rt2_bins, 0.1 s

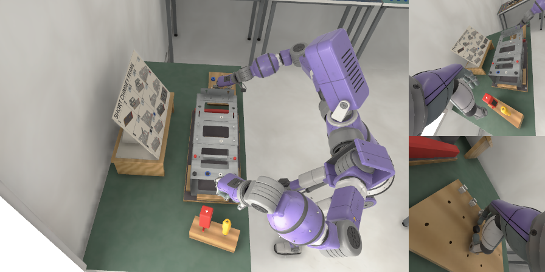R 513 -548 -1, 6 -38 -92, 100 0 7, 14, tips 17 26 107, 17 67 108, 6 44 74, -10 41 66. L 498 353 393, 0 0 -100, -68 73 0, 60, tips 15 -9 124, 24 -84 125, 6 -84 125, -10 -40 66. Base. Camera 580 769 1211, 1 -62 -78, -100 -5 3

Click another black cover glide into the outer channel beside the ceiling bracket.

0 128 128 128 128 128 128 228 129 130 128 129 126 128 128 128 128 128 128 128 128 128 128 128 128 128 95 128 128 128 128 128 128 128 128 128 128 128 128 128 128 128
